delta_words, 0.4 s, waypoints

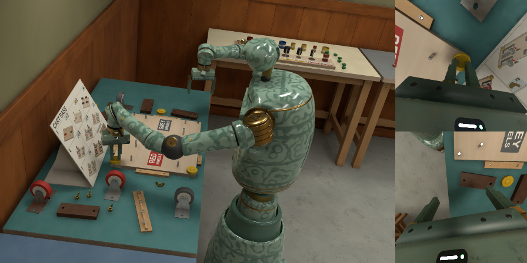R 121 917 1972, 0 100 0, -98 0 -19, 110. L -228 1027 1481, 0 100 0, -95 1 -30, 20. Base. Camera 1073, 6 50 86, 99 -12 0

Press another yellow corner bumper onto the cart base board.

R left 1 L down 12 tipaway 0 close 20 B500500500
